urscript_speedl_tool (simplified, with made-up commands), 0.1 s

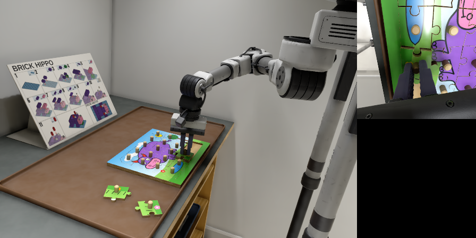R 68 437 870, 1 100 1, -99 1 14, 11. Base. Camera 482, 4 35 94, 99 -10 0

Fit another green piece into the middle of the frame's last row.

speedl(in_tool([0.001, 0.000, 0.016, 0.00, 0.00, 0.00]), a=5)
rq_move(255)
set_base([0.000, 0.000, 0.00])
